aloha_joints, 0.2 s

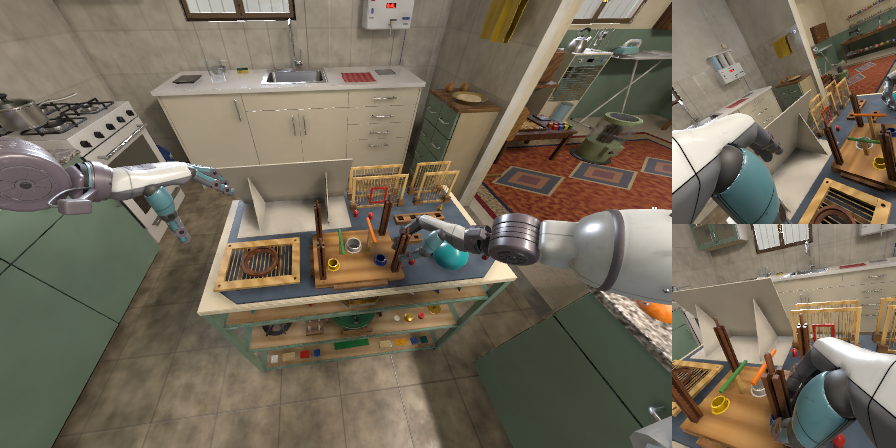R joints 95 91 -98 131 50 -16 78, 538 -287 128, 6 65 -76, 100 -7 1, 14, tips 21 40 153, 29 75 155, 5 75 155. L joints 115 72 -90 122 90 -36 10, 646 181 280, 8 -29 -95, -72 65 -25, 119, tips 21 14 152, 30 -130 154, 6 -130 154. Torso joints 450. Base. Head -14 46. Camera 209 -19 628, 68 -16 -72, -24 -97 0
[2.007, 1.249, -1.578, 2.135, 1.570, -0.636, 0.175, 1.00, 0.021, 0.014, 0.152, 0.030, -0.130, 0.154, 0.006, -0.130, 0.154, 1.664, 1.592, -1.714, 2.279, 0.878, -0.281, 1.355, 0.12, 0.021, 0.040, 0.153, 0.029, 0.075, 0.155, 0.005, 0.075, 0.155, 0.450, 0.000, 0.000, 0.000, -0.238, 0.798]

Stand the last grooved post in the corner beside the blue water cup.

[2.007, 1.249, -1.578, 2.135, 1.570, -0.636, 0.175, 1.00, 0.021, 0.014, 0.152, 0.030, -0.130, 0.154, 0.006, -0.130, 0.154, 1.652, 1.587, -1.726, 2.271, 0.807, -0.261, 1.422, 0.00, 0.021, 0.055, 0.148, 0.029, 0.066, 0.152, 0.006, 0.068, 0.152, 0.450, 0.000, 0.000, 0.000, -0.238, 0.798]
